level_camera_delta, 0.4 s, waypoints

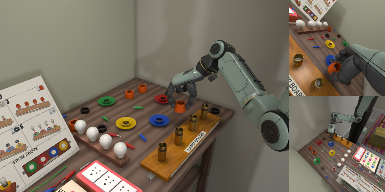R 152 485 817, 0 100 1, -93 0 37, 37, tips 20 28 148, 31 84 150, 8 85 150, -13 51 68. Base. Camera 1447, 0 48 88, 100 -1 0

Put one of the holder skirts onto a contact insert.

R440465350498473500486t501514497i499491498m500494498r500499500 B500500500
